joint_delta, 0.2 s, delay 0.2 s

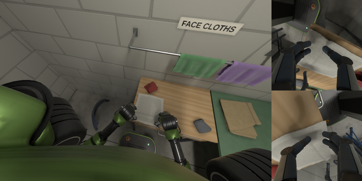R joints -26 -30 131 -19 -72 -128, 306 -116 849, -5 20 -98, -93 35 12, 30, tips 0 -24 146, 12 23 147, -12 23 147. L joints -33 -27 129 -21 -74 -122, 309 81 849, -4 -22 -97, 94 33 -12, 30, tips 0 24 146, 12 -23 146, -12 -23 147. Torso joints 648. Base. Head 14 60. Camera 95 16 1638, 49 12 -87, 24 -97 0

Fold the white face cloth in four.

R402499483430529427501t500500500i500500500m500501500 L407511478425508414501t500500500i500500500m500500500 B500500500
